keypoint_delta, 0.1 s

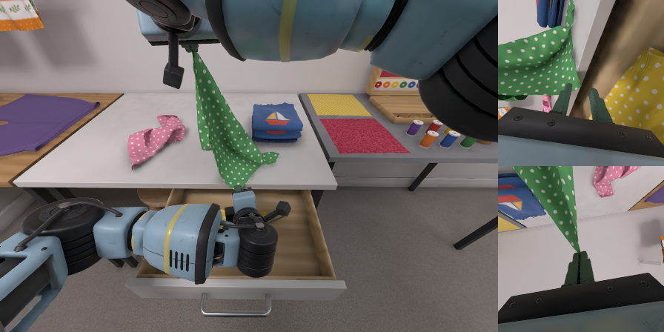R -116 74 445, -15 45 88, -99 1 -17, 2. L -28 416 339, -20 41 89, 8 91 -40, 34. Base. Head 0 42. Camera 1199, 0 67 74, 100 0 0

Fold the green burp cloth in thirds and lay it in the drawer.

R500500500496500499505500501 L504501514489500497486500496 B500500500
